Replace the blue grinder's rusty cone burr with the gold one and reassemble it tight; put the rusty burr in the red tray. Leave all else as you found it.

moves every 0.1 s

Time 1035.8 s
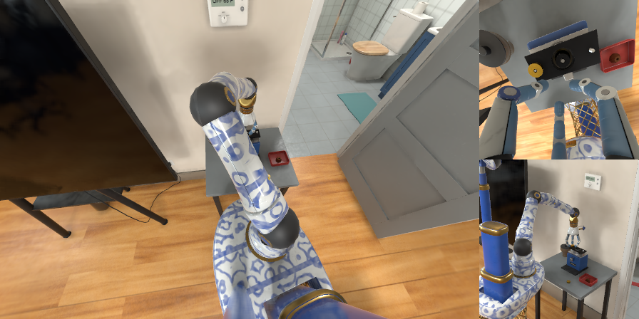C556 R509652390500600501581501441038t500473646i524514647m477514646e487555320

R534505463499448500500e527474484
R535506463499448500500
R534508464500448499500
R533510466500448499500
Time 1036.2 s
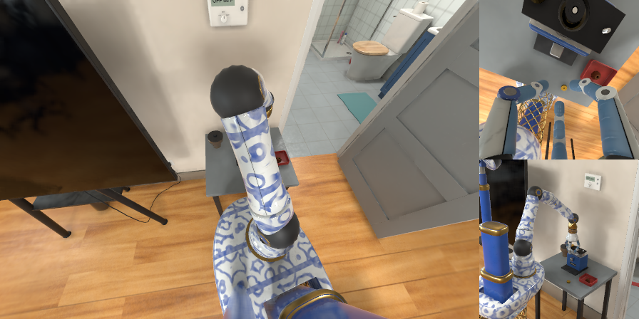C556 R522654376500600501600500504038t500473646i524514647m477514646e500544313

R529518470499448500500
R524527474499448500500
R520536479500448500500
R517541482500448500500
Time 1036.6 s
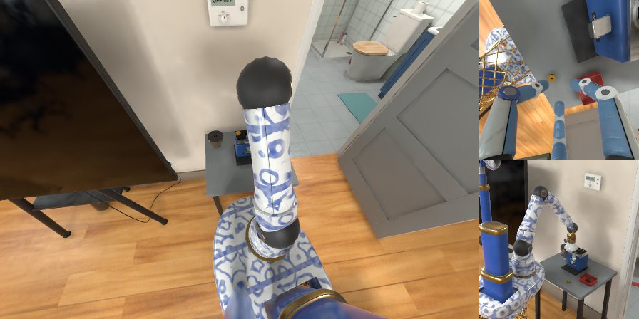C556 R532665365500600500570500572038t500473646i524514647m477514646e511542315

R516544483500448499500
R516544484500449500500
R513541486500452500500
R510537489500457500500
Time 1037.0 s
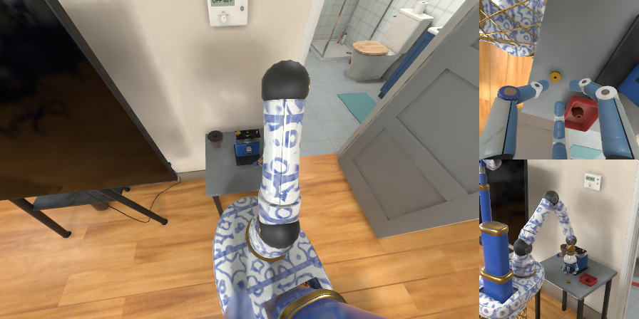C556 R539686358500600500496500600038t500473646i524514647m477514646e523548326

R506527493500468500500
R503517497500480501500
R501508499501490500500
hold
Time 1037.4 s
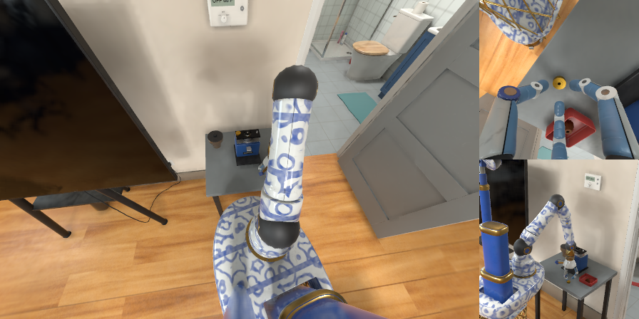C556 R541693356500600500470500595038t500473646i524514647m477514646e530553331

R500500500
hold
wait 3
R500506500499500501500
R500513500
